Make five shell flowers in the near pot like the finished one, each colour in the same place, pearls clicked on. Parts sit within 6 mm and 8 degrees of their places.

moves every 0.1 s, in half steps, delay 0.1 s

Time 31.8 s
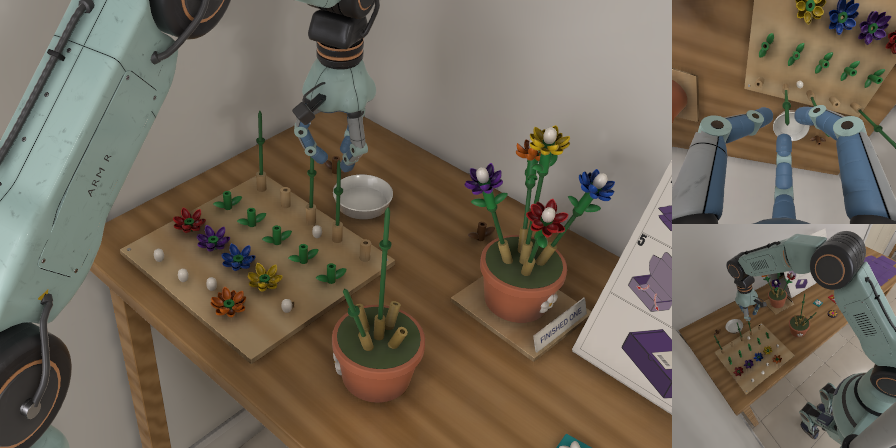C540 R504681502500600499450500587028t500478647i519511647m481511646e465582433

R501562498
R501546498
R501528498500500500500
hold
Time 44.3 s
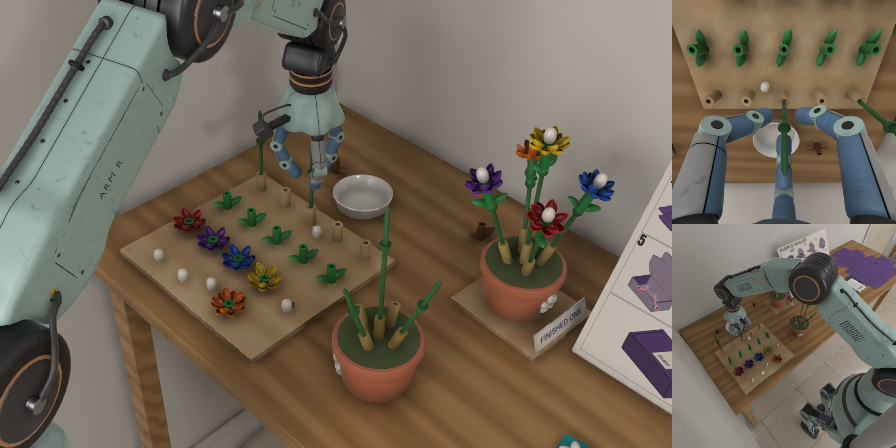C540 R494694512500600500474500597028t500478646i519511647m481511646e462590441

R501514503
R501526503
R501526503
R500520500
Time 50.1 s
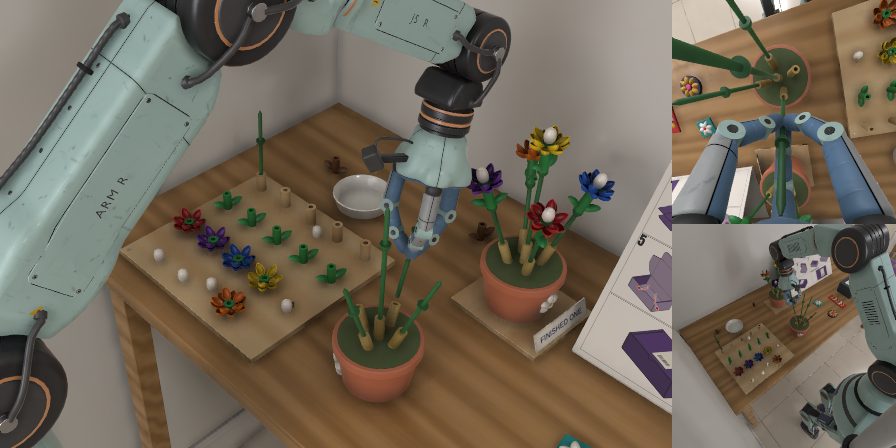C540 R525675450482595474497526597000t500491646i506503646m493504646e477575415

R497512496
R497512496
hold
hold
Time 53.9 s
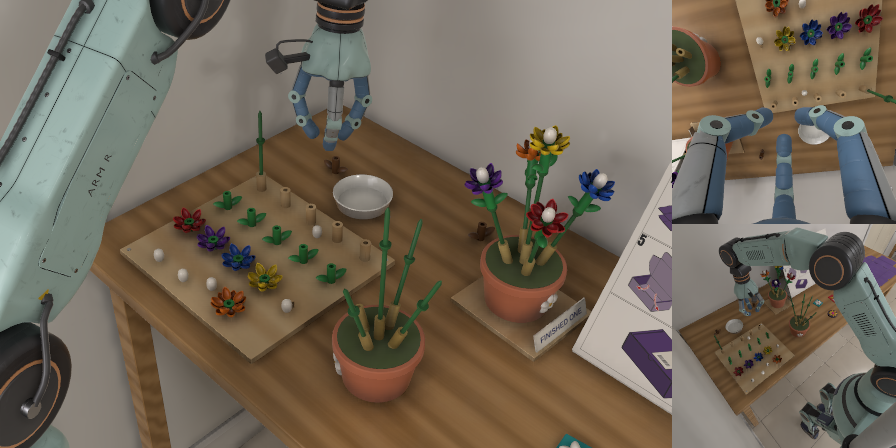C540 R499665497493599487492512599028t500478646i519511646m481511646e463579431

R438524587511496497500
R439524586510496494500
R439528586510496494500
R441532582512496495500
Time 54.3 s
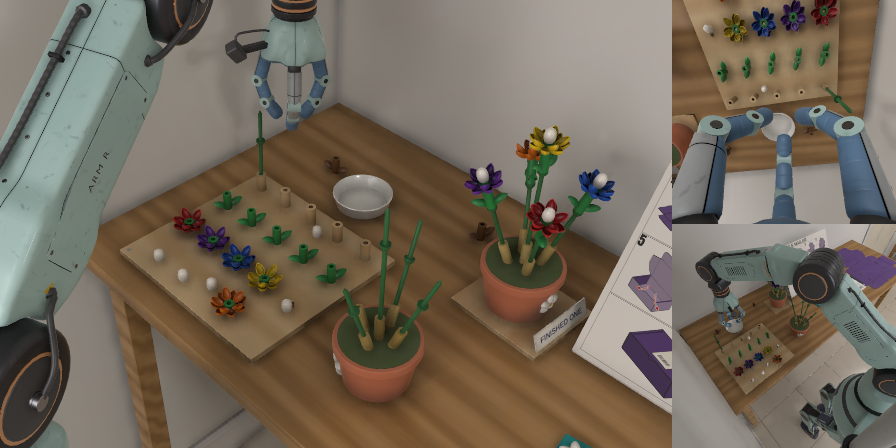C540 R485670516497600494489506599028t500478646i519511646m481511646e457586440

R449542571
R460552556505498498500
R479566532
R494570511
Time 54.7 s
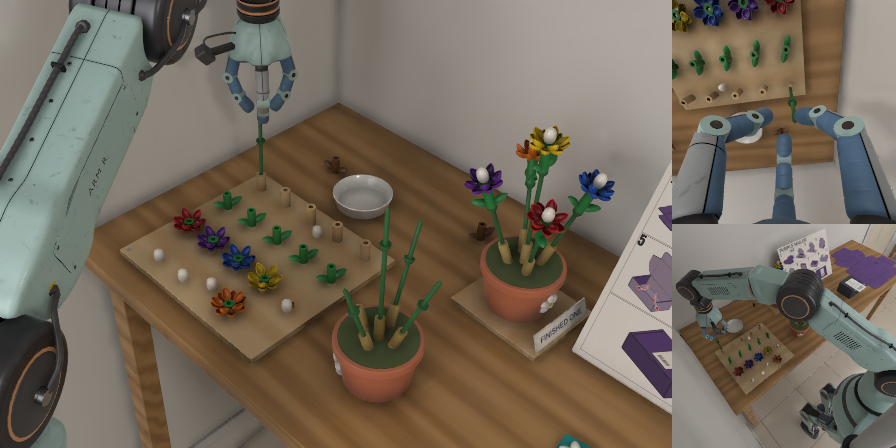C540 R474679532500600499487501599028t500478646i519511646m481511646e452597450

R500564500
R501552498
R500530500
hold
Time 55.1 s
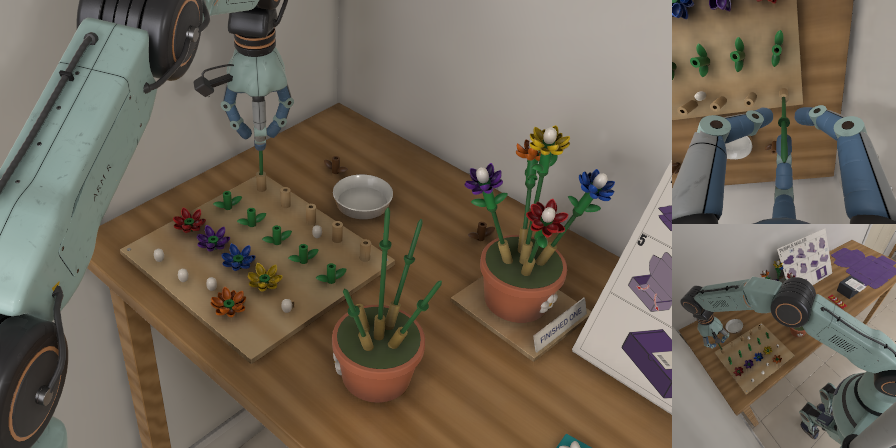C540 R473692533500600499487501599028t500478646i519511646m481511646e452603453

hold
hold
R502514501
R502528501
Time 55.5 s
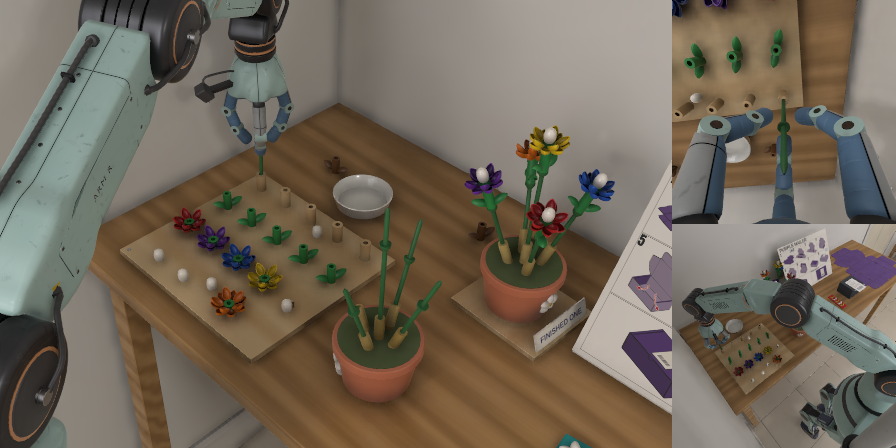C540 R473695533500600500487500599028t500478646i519511646m481511646e453604453

R502528501
R500522500
R500510500
hold
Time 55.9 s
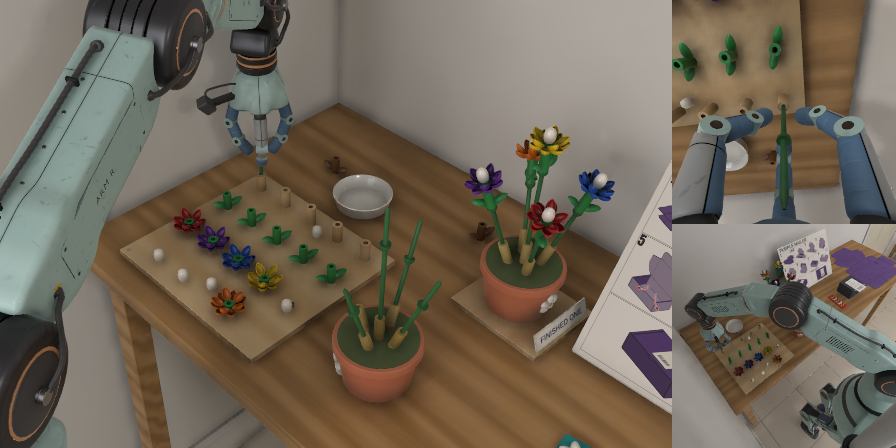C540 R474699533500600500487500599028t500478646i519511646m481511646e453606454

Rt500504500i496498500m503498500
hold
Ri496498500m503498500
Rt500504500i496498500m504498500
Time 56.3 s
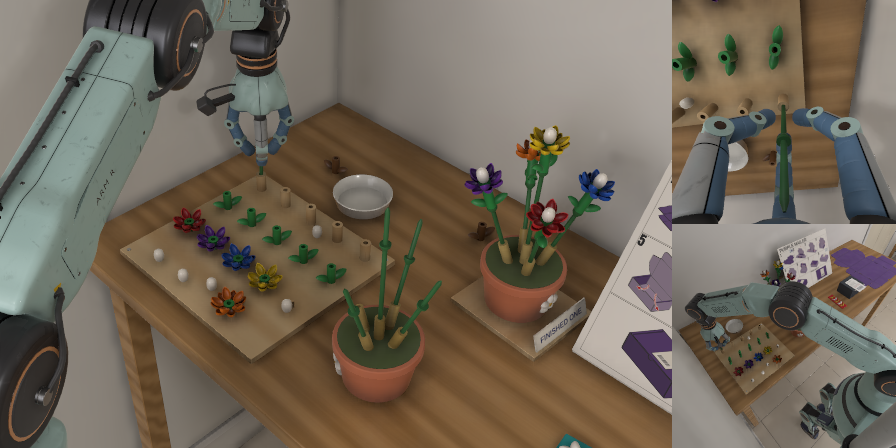C540 R474699533500600500487500599022t500481646i516509646m483510646e453606454

Ri496498500m504498500
Rt500504500i496498500m504498500
Rt500504500i496497500m504498500
Ri496497500m504498500
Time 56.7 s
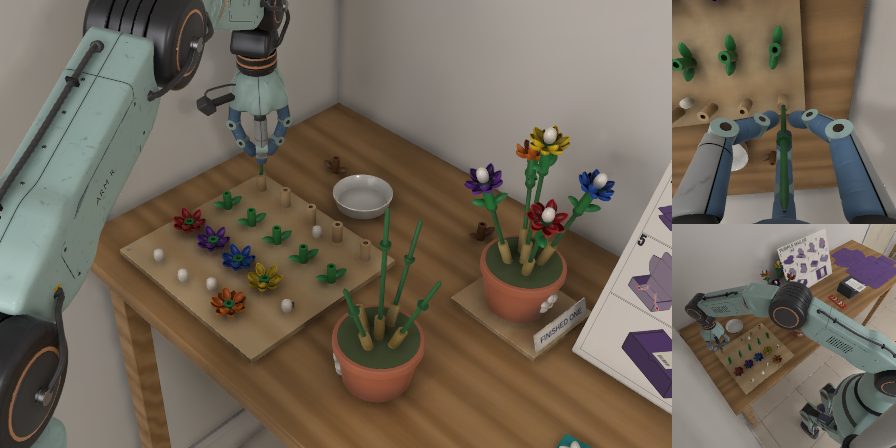C540 R474699533500600500487500599011t500486646i511507647m488507646e453606454

Rt500504500i496497500m504497500
Rt500504501i496498500m504497500
Rt500504501i496498500m504497500
Rt500500499i498499499m501499499
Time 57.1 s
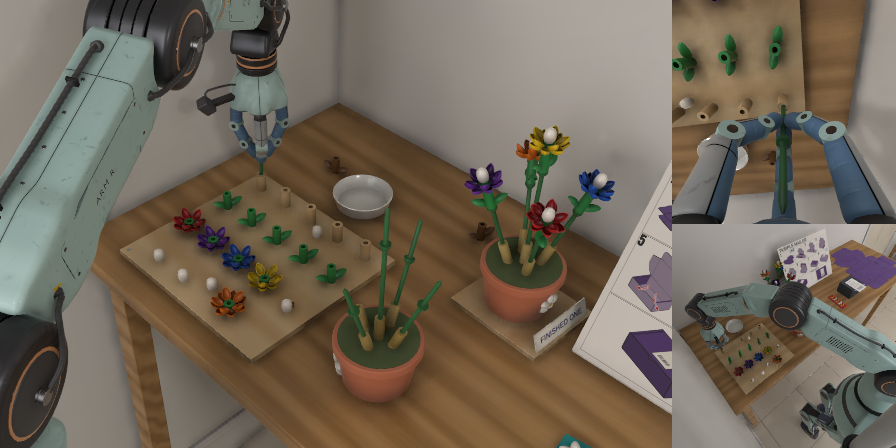C540 R474699533500600500487500599004t500490647i508505647m491505647e453606454

Rt500505496i493496495m507496495
R500502500t500510494i487492491m513492491
Rt500512493i485491489m516491489
Ri485492490m515491490
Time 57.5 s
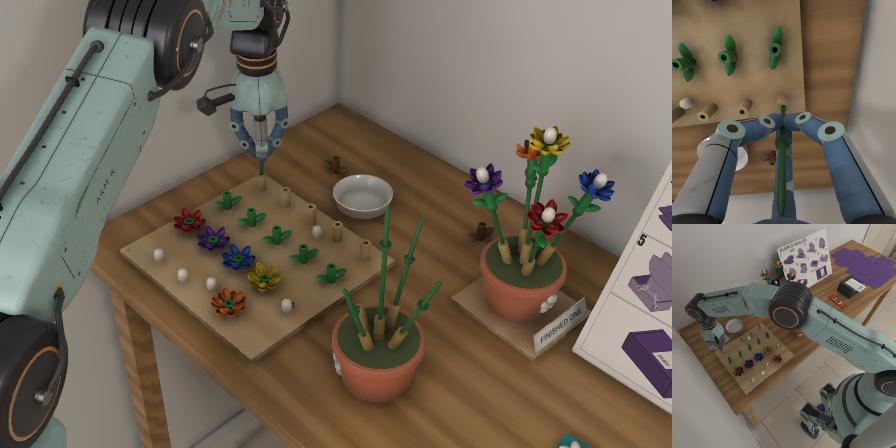C540 R474699533500600500487500599001t500491646i506503646m492504646e453606454

hold
Ri486492491
hold
R500498500
R500492500
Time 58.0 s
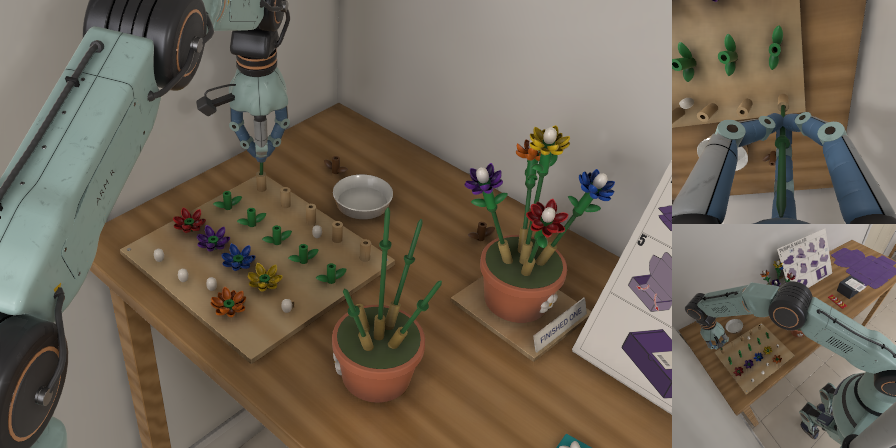C540 R474699533500600500487500599000t500491645i506504646m493504646e453606454

R500482500
R500468500
R501458498
R501460498
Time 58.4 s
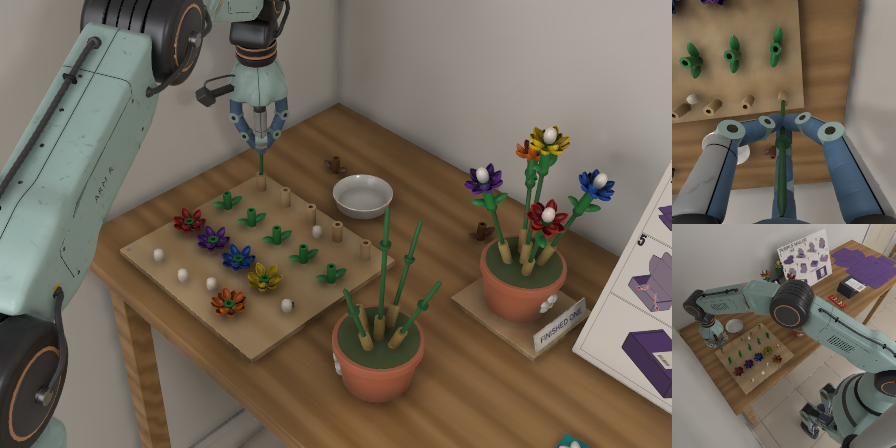C540 R474693533500600500487500599000t500491645i506504646m493504646e453603453

R500468500
hold
R500496500
hold
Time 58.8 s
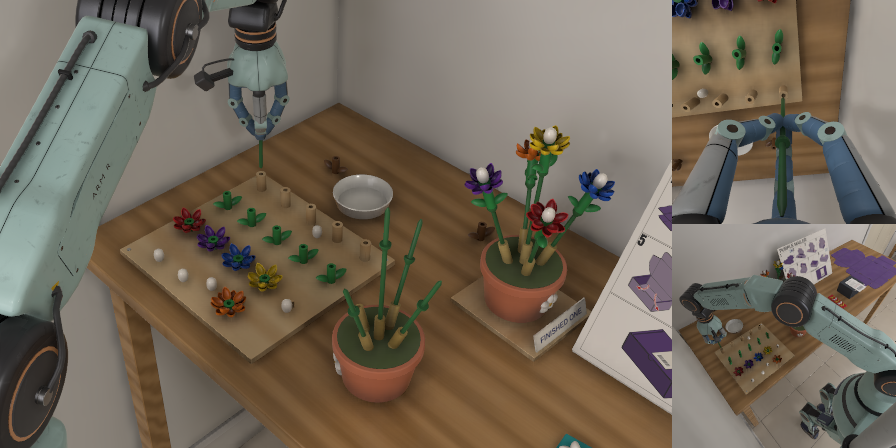C540 R474689533500600500487500599000t500491645i506504646m493504646e452601452

hold
R504484484
R511466465499500497500
R521456439497500494500
R527458415493500492500
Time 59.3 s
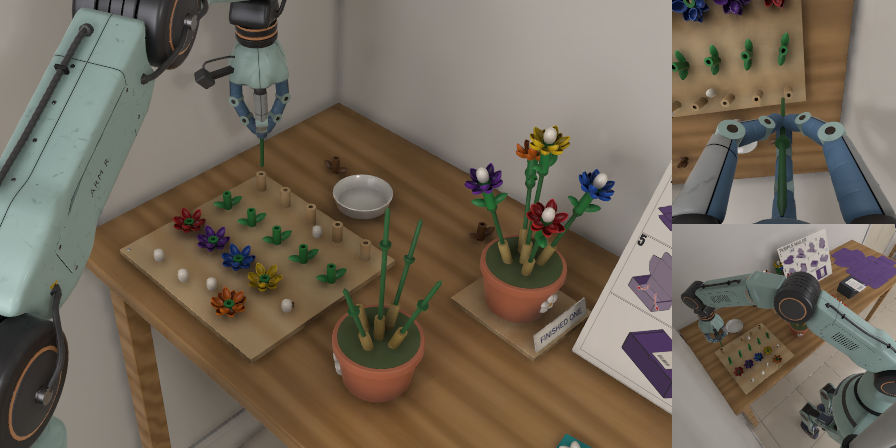C540 R475684528501600499487501599000t500491645i506504646m493504646e453592446

R530464403491500491500i487491491m514490491
R533470398491500491500
R533474398491500491500
R533476398490500488500
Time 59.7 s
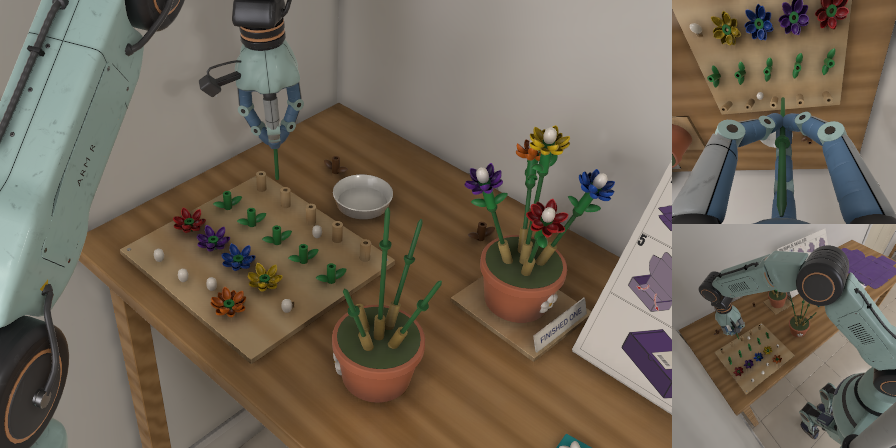C540 R482677510507600495487506599000t500491645i506503646m493504646e453579436

R533478398490500488500
R534480396489500490500
R537482395489500490500
R537484395489500490500
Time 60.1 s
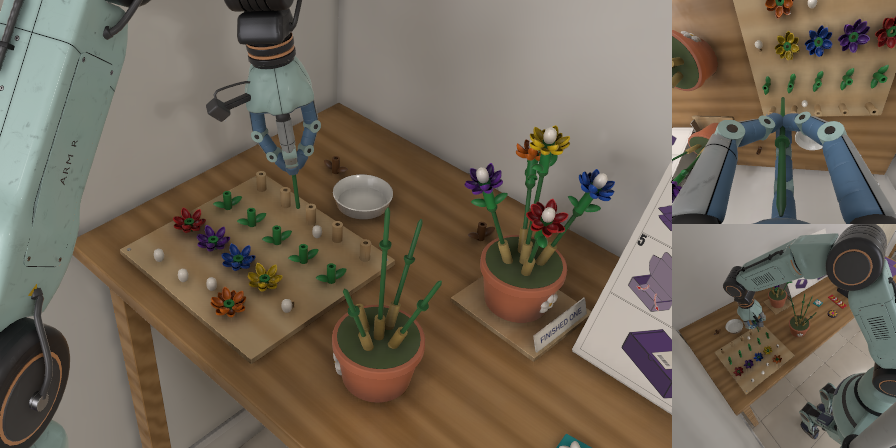C540 R489672487515598489488513598000t500491646i506503646m493504646e453567422

R536486397490502488500
R535488399490502488500
R535494399491500491500
R537502404491500491500
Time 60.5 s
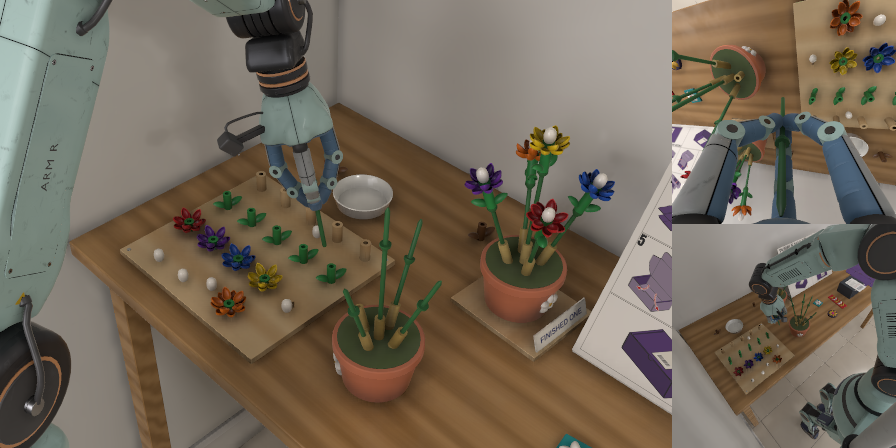C540 R497669465523596483489520597000t500491646i506503646m493504646e451559410

R530512425
R523520451
R513514475
R504506493498500499500
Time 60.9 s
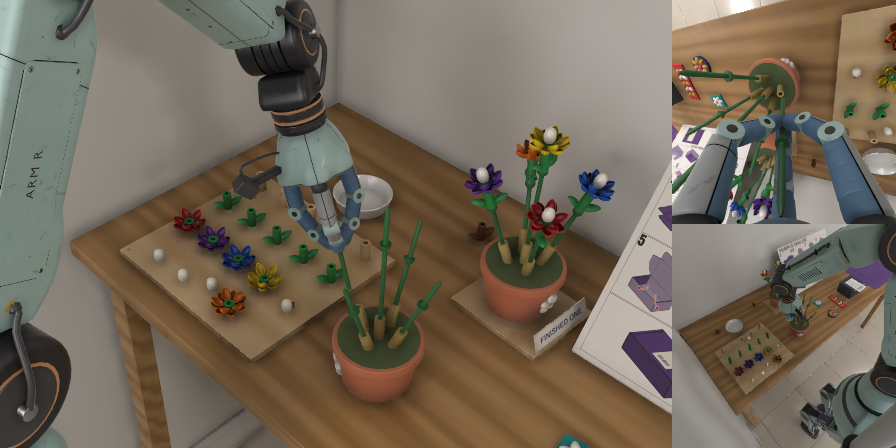C540 R504671448526594480490523597000t500491646i506503646m493504646e451556403

hold
R499500502
R501500503501500498500
R502508501503498495500
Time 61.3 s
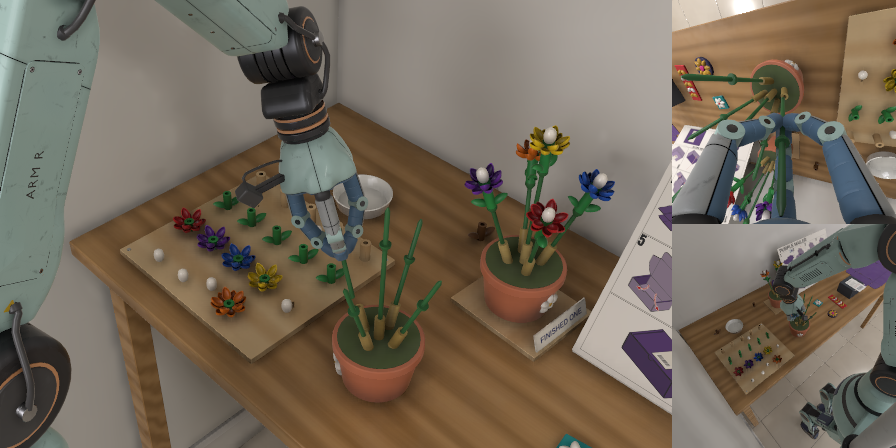C540 R504672447527594479490524597000t500491646i506503646m493504646e451556403

R501516498505496491500
R501518498
R503514499
R504514497
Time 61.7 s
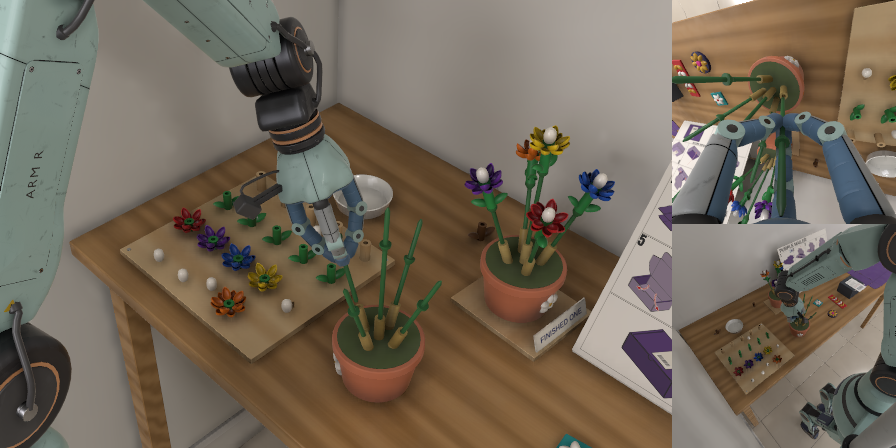C540 R504674447531593482489522597000t500491646i506503646m493504646e451556403

R504512497
hold
R500502500
hold
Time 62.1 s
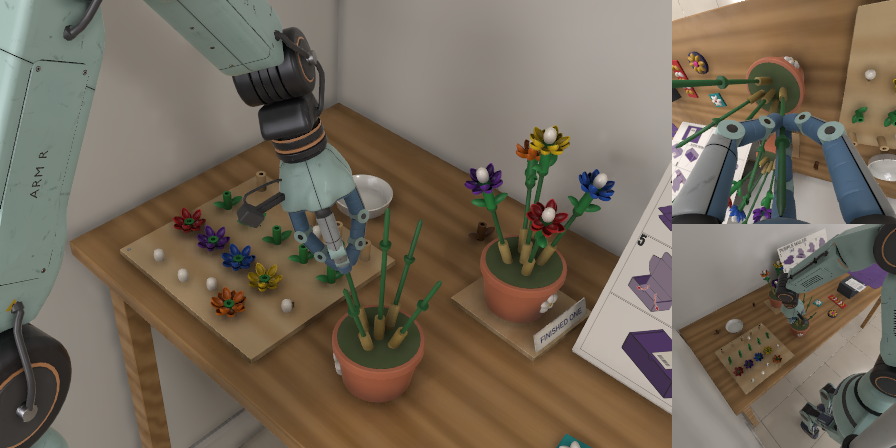C540 R505677447531593482489522597000t500491646i506503646m493504646e452557404

hold
R504512497
R507522495
R508528493
R507526495t500509495i491493494m510492493
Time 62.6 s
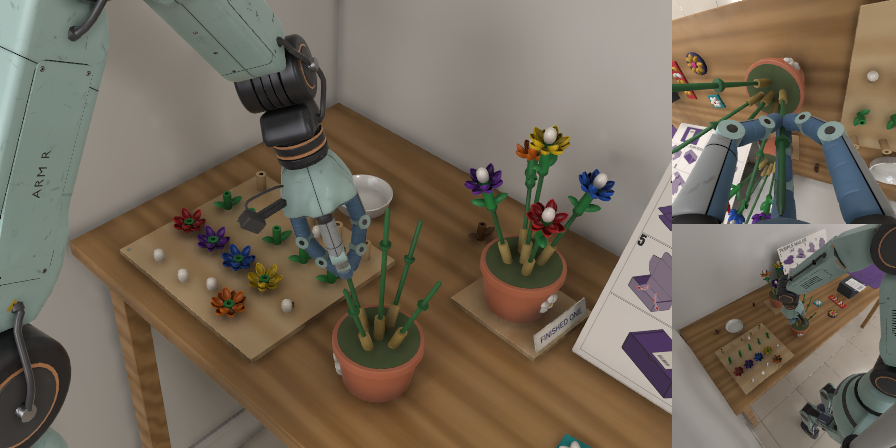C540 R506680446531593482489522597000t500491646i506503646m493504646e454558406

R504516497t500503498i497498498m504497498
Rt500499500i501501500m499501500
Rt500497500i502502500m497502500
Rt500496500i504503500m496503500
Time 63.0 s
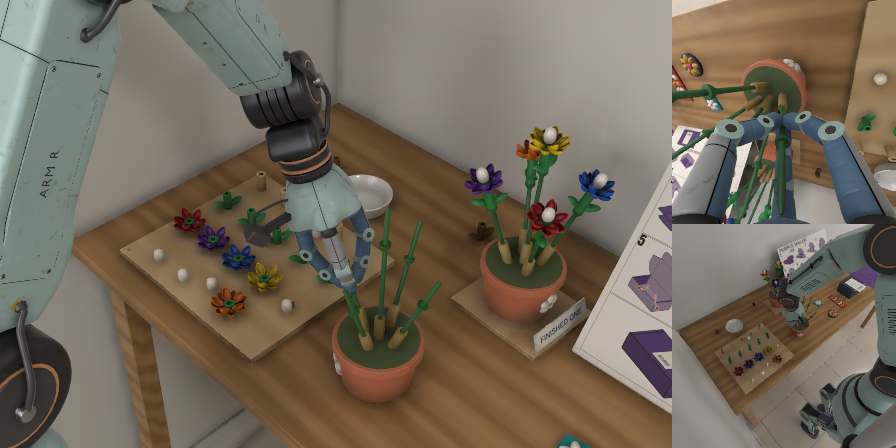C540 R507683445531593482489522597003t500489646i507503646m492504646e455559407

Rt500488500i512507500m489506500
Rt500491500i510506500m491505500
Rt500495501i507504501
Ri503502501
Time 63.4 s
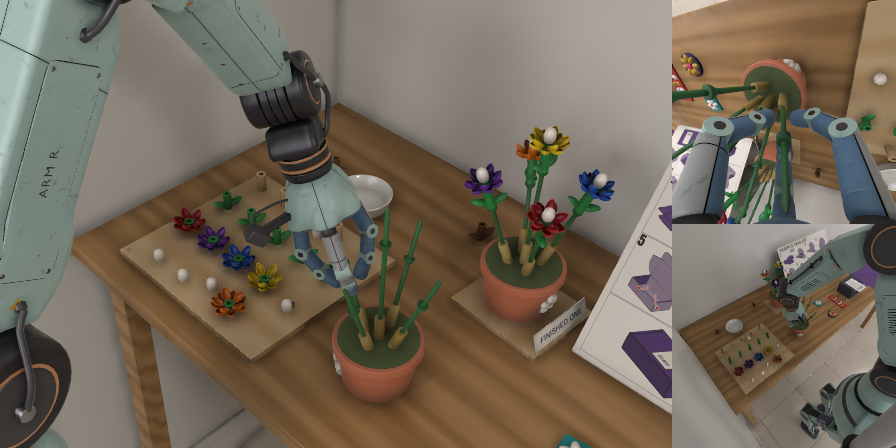C540 R507683445531593482489522597025t500479646i517510646m483510646e454559407

Rm499501501
hold
hold
R494480503
R487460507
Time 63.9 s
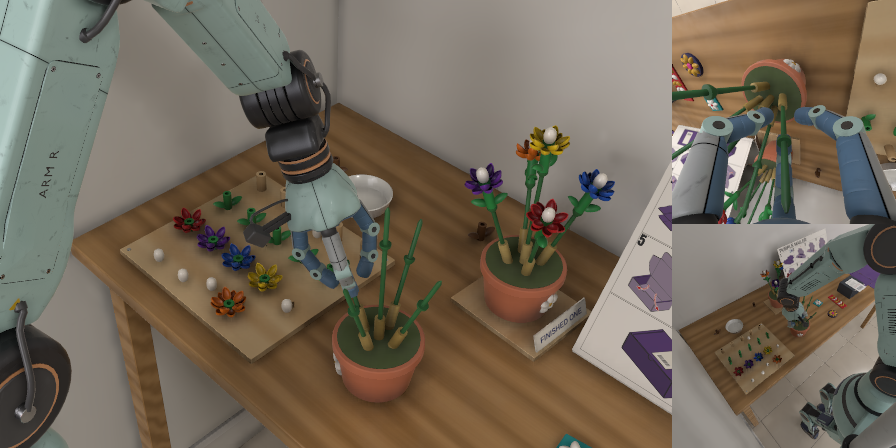C540 R507682445531593482489522597027t500479647i519511647m481511647e454559407

R482446509
R478438511
R477434513
R478436516502500501500i499500500m501499500
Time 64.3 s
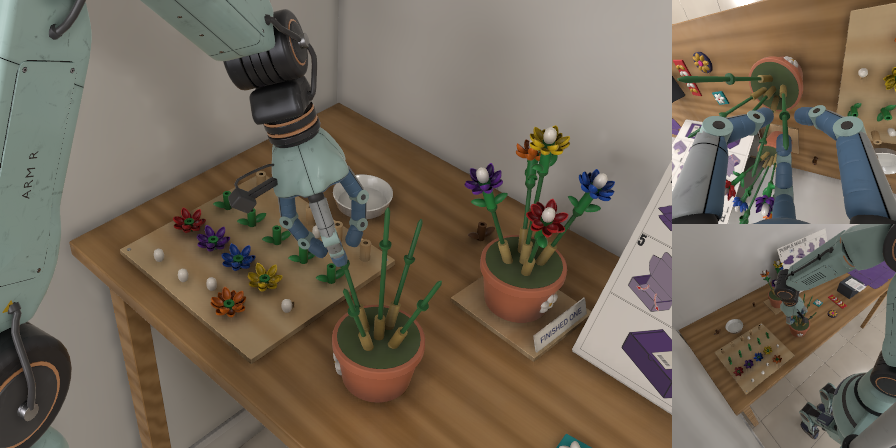C540 R502668448531593482489522597027t500479647i519511647m481511647e448554400

R478444525503498504500
R480458539503494508500
R491502556502490513500
R502546569505486516500
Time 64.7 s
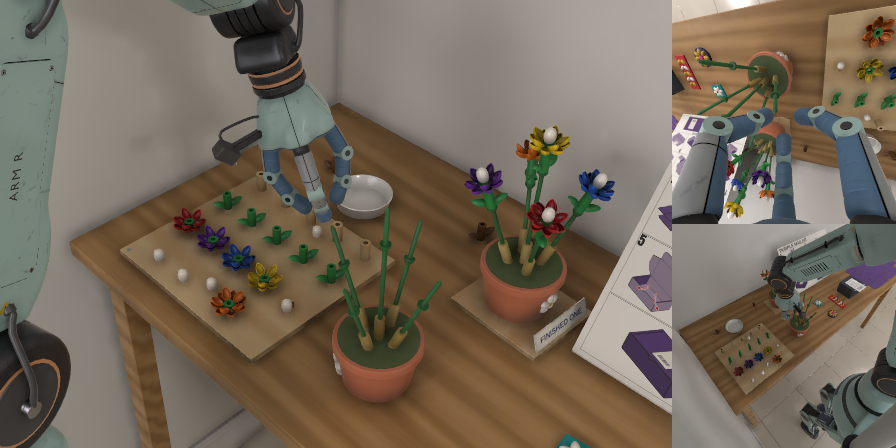C540 R498659455528595485485520597026t500479647i518511647m482510647e446553397

R510576571509484518500
R514588568509484521500
R516592560509484521500
R514598555509482521500
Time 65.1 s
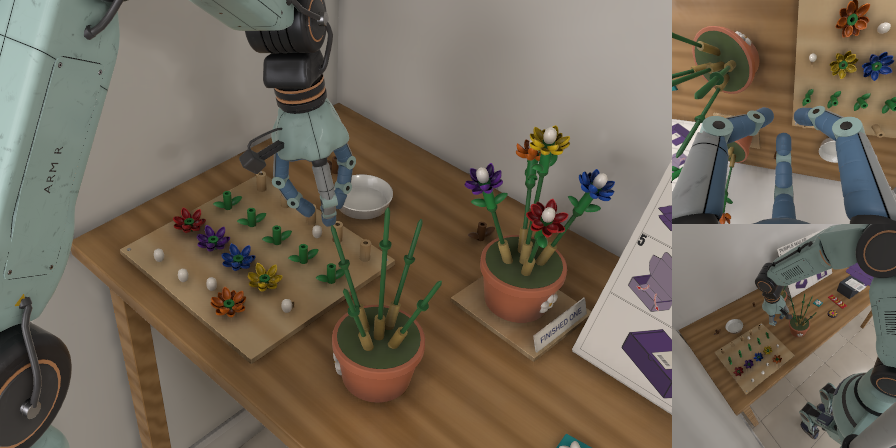C540 R500676469515598492472512595026t500479647i518511647m482510647e454561411

R513602548510482519500
R513600536509486518500
R507582522507490513500
R503562511503494506500
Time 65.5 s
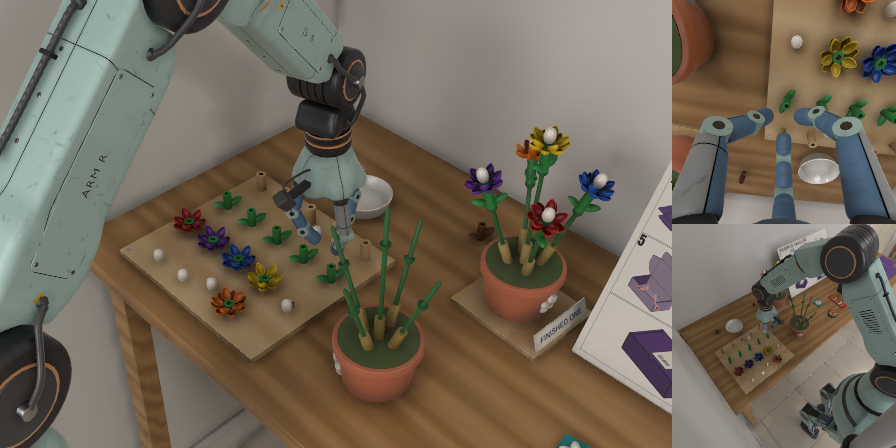C540 R502698479502600498461502592026t500479647i518511647m482510647e464574424

R501532503
hold
hold
hold
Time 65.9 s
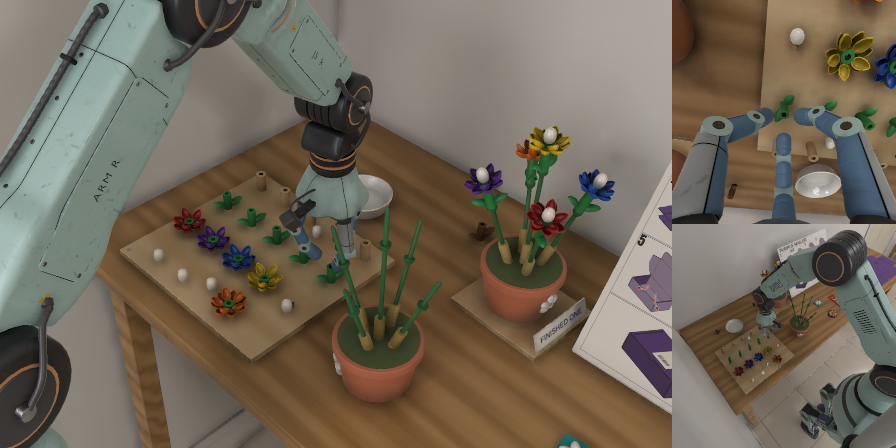C540 R502704480500600499459501591026t500479647i518511647m482510647e468579428

R500516500
R500532500t500506500i496497500m505497500
R502532501
R502520501t500506500i496497500m505497500
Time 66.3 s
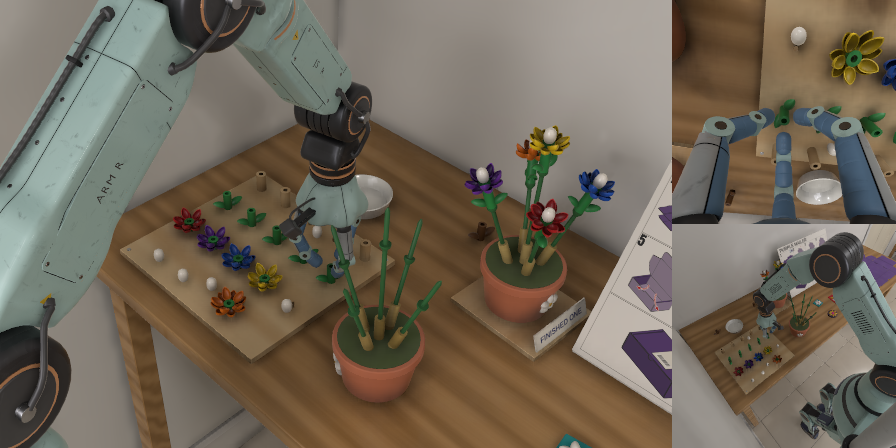C540 R502708479500600499459501591021t500482647i516509647m484509647e468580429

R500512500t500506500i495497500m505497500
Rt500506500i495498500m505497500
Rt500506500i495498500m506497500
Rt500502498i497498498m504498498
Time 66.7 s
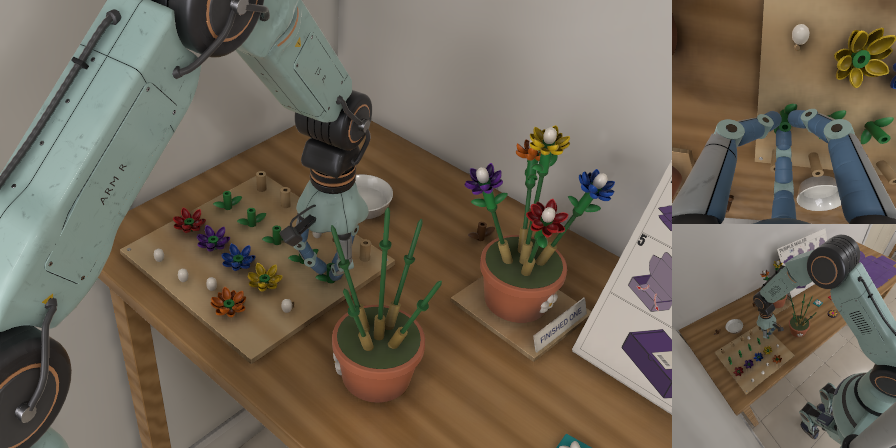C540 R502710479500600499459501591010t500488648i512507647m489506648e469582430

Rt500506496i492495495m508496494
Rt500509494i488493492m512493491
Rt500510495i487493492m513493492
hold
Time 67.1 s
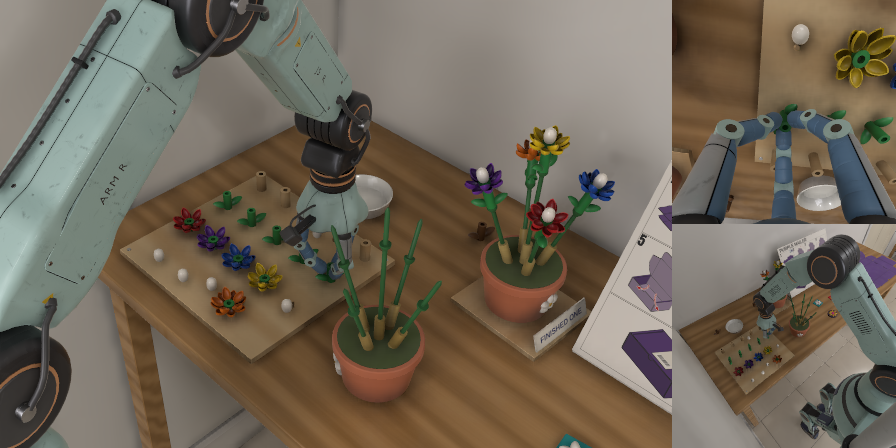C540 R502710480500600499459501591007t500489646i511506646m490505646e469582430

R500496500i488493493
R500480500
R500458500502500501500
R501432498501504503500
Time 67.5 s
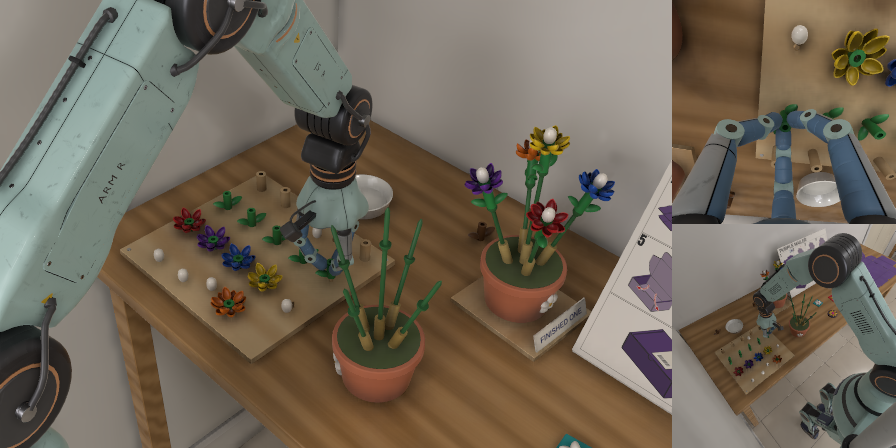C540 R502707480500600500459500591007t500489646i511506646m490505646e469581429

R503410495500512504500
R506398488501522507500
R512394481501530512500
R518398474502534514500
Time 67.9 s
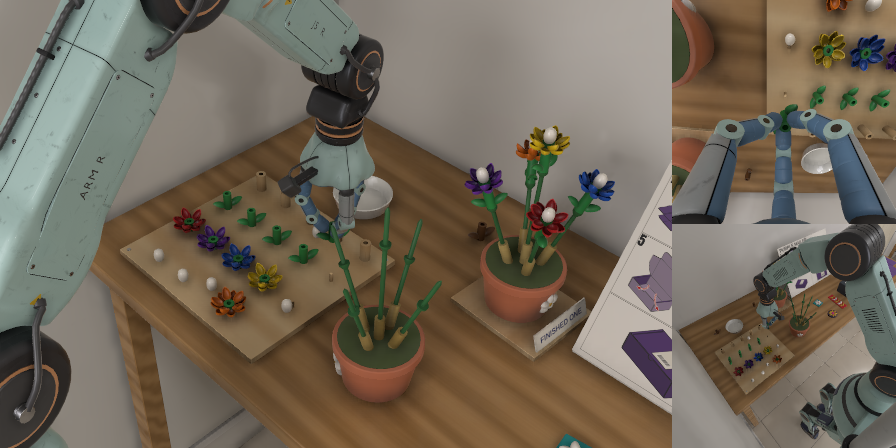C540 R503687478496600501470498595007t500489646i511506646m490505646e465572422

R522402466502534514500
R529408458500534513500
R534416448500534513500
R541422438502536514500
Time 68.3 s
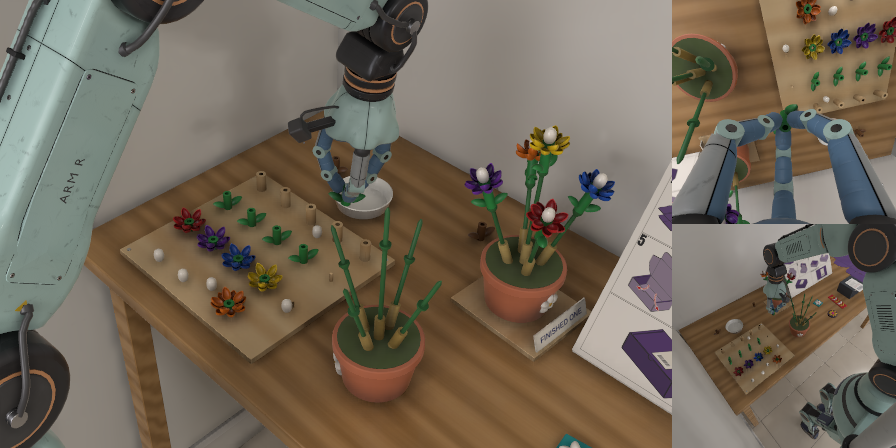C540 R508666470487599504496495600007t500489646i511506646m490505646e463564411

R545432431502534514500
R548444426500534513500m512495494
R553452420500534513500
R555462416501534512500
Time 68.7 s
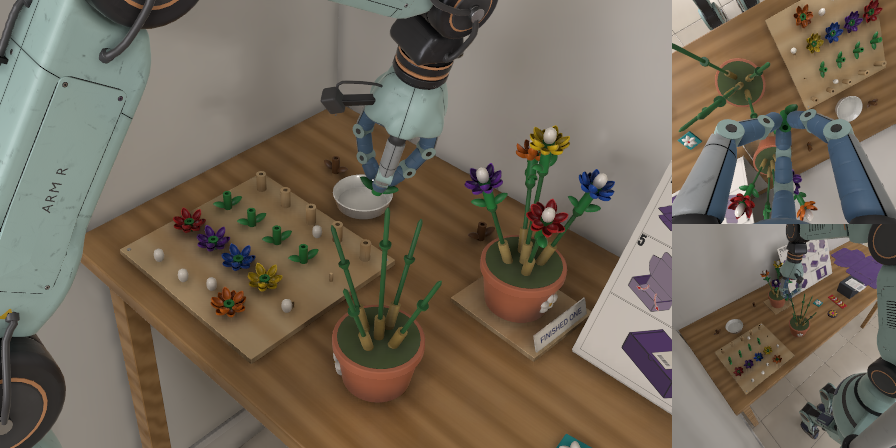C540 R519650452478597511526495596007t500489646i511506646m490506646e464560399

R557468413501534512500
R555472412500534513500
R556478410500534513500
R551494416499530511500
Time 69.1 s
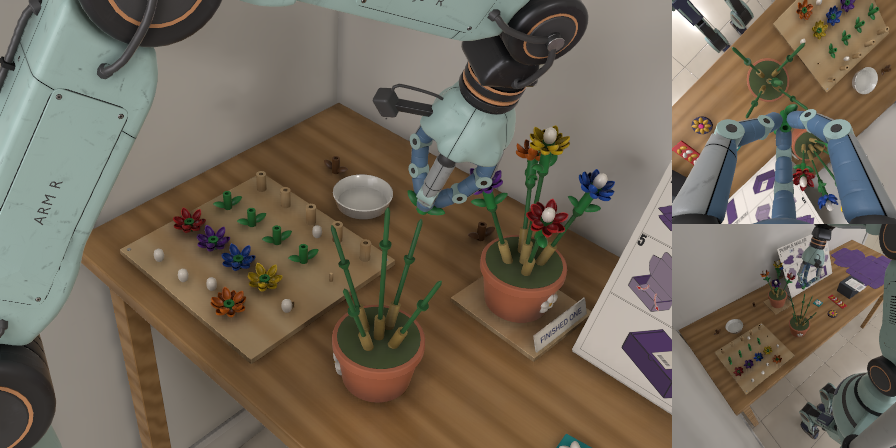C540 R531644433472594519551498586007t500489646i511506646m490506646e469560393

R542510425500524509500
R522528453500514504500
R507538479499506502500
R497526496
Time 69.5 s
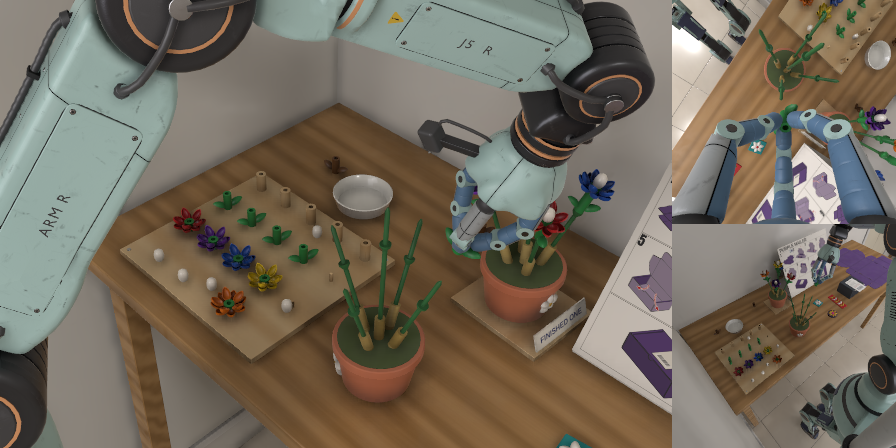C540 R537648422471593522561500579007t500489646i511506646m490506646e473562390

hold
hold
hold
R494518503503500499500
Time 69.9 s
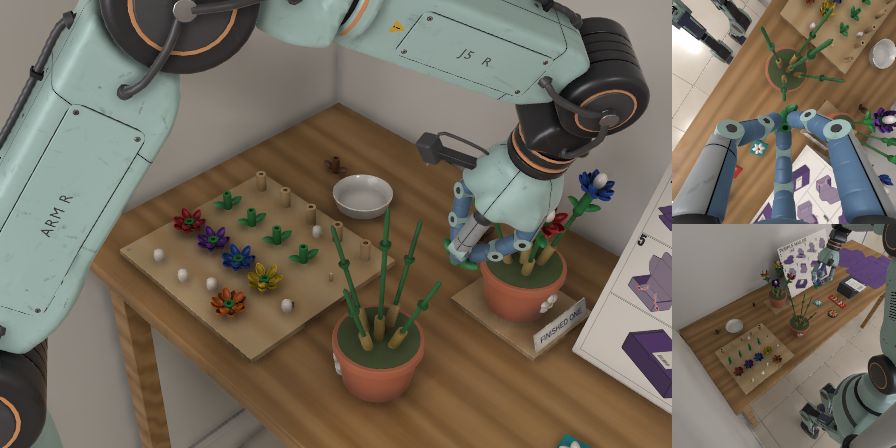C540 R537650422471593522561500579007t500489646i511506646m490506646e474562390

R488534505504498497500
R487536507504496497500
R489534508504496497500
R492528507
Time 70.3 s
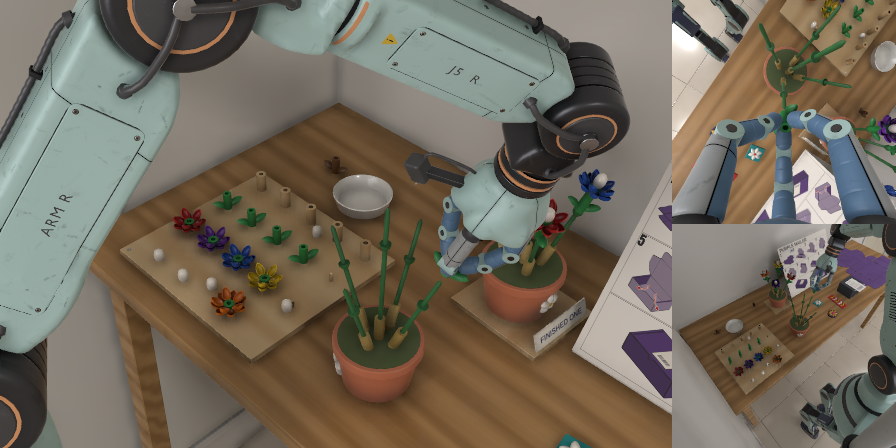C540 R534657423472593524559497581007t500489646i511506646m490506646e474562390

R493522505
R491526504
R489534508
R488540510
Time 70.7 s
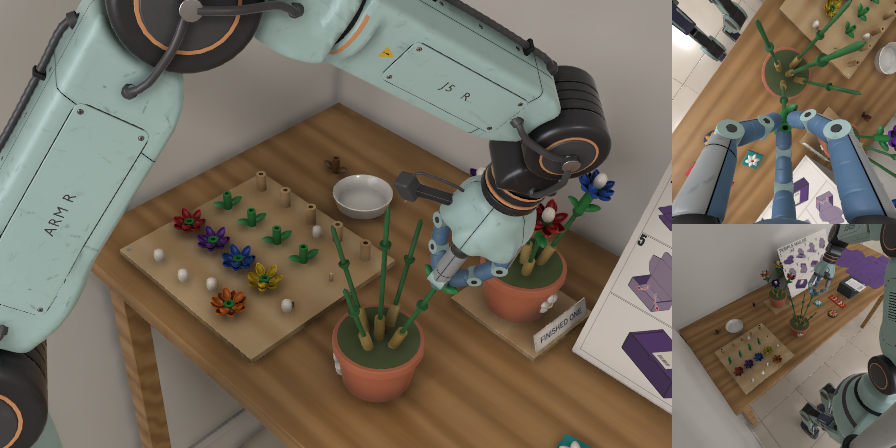C540 R532662424472593524559497581007t500489646i511506646m490506646e474563391

R488540510
R489534508
R493522505
R496510503
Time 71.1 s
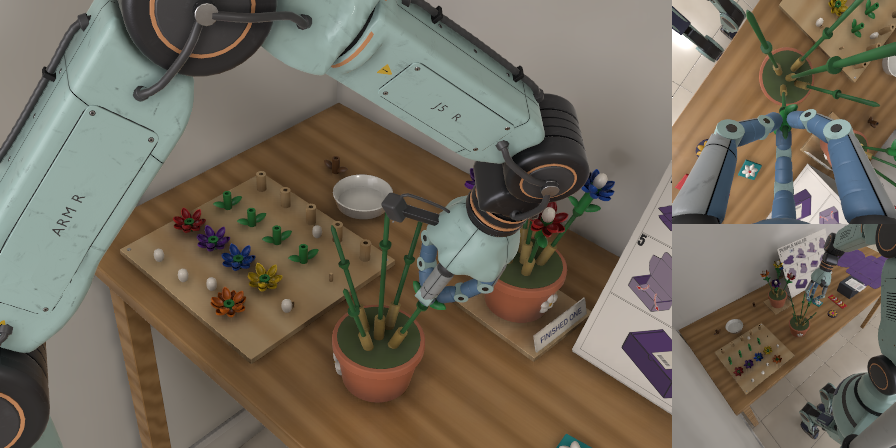C540 R530670426472593524559497581007t500489646i511506646m490506646e476564392

hold
R500500500
hold
Rt500506497i490494494m510496495
Rt500502499i497498498m503498498
Rt500499500i501501500m499500500
Rt500497500i502502500m497502500
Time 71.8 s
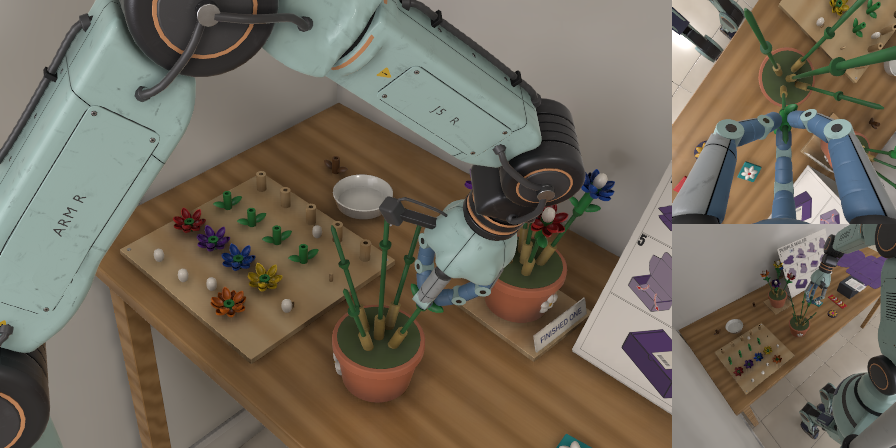C540 R530671427472593524559497581009t500489646i512507646m489506647e476564393

Rt500495500i504502500m496503500
Rt500491500i507504500m493505500
Rt500493500i505503500m495503500
hold
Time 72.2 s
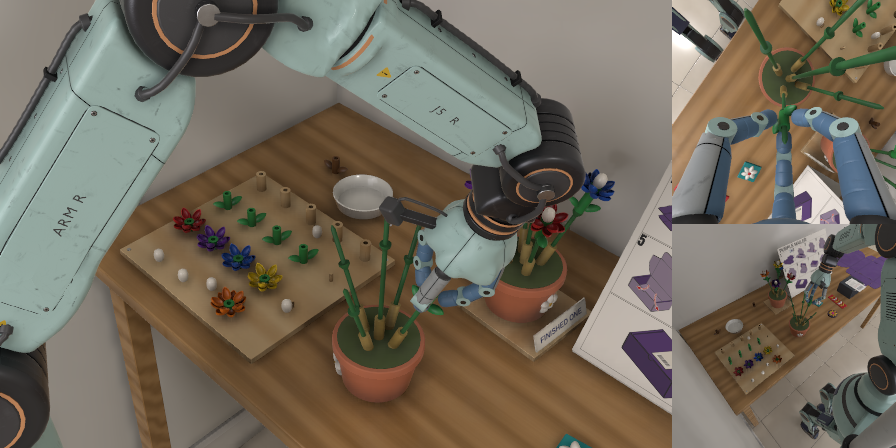C540 R530671427472593524559497581024t500480646i518510646m483510647e476564393

hold
hold
R509468491
R518436487
R518428500
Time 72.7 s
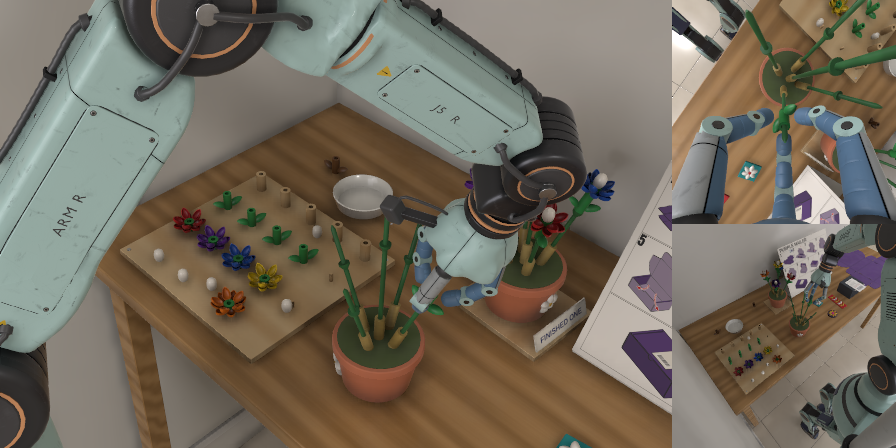C540 R531666425472593524559497581026t500479646i519511646m482510647e475563391

R511440526499500497500
R500462561496500495500
R487486590494500495500
R481506605493500492500
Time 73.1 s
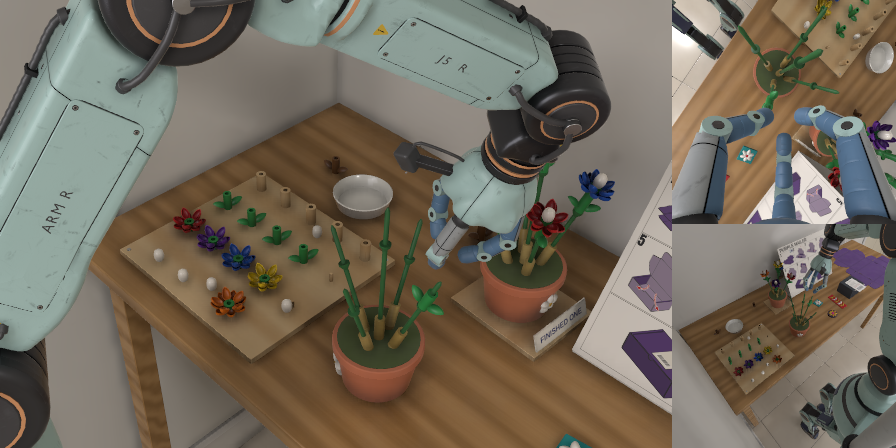C540 R533656431474594523559497581026t500479646i519511646m482510647e472562393

R478518606493500492500
R476524602495500493500
R473524599496500491500
R469526599494500490500
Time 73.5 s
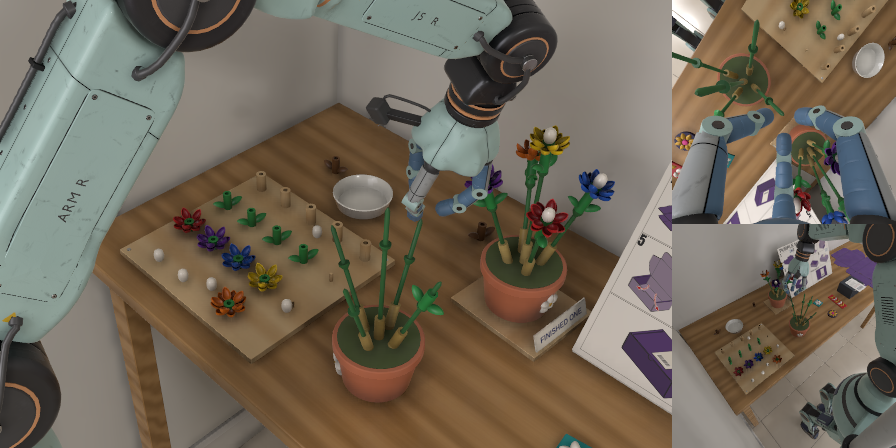C540 R529659454479596517559498581026t500479646i519511646m482510647e471565402

R462528598493500492500
R454528591495500493500
R446526587496500491500
R429526571496500491500
